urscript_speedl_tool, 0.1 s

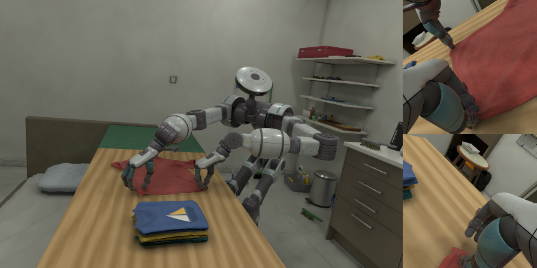R -214 509 1104, -4 100 -3, -83 -5 -55, 36, tips 22 30 153, 30 87 155, 6 86 154. L 65 523 1217, 0 100 0, 92 -1 38, 0, tips 22 -46 154, 31 -63 155, 7 -59 154. Base. Camera 551, 3 22 97, 99 -11 0

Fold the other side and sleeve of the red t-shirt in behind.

speedl(in_tool([-0.030, -0.009, -0.064, 0.06, -0.04, 0.01]), a=5) # right
rq_move(177) # right
set_thumb([0.000, 0.000, 0.000]) # right
set_index([0.000, 0.000, 0.000]) # right
set_middle([0.000, 0.000, 0.000]) # right
speedl(in_tool([0.000, 0.000, 0.000, 0.00, 0.00, 0.00]), a=5) # left
rq_move(255) # left
set_thumb([0.000, 0.000, 0.000]) # left
set_index([0.000, 0.000, 0.000]) # left
set_middle([0.000, 0.000, 0.000]) # left
set_base([0.000, 0.000, 0.00])
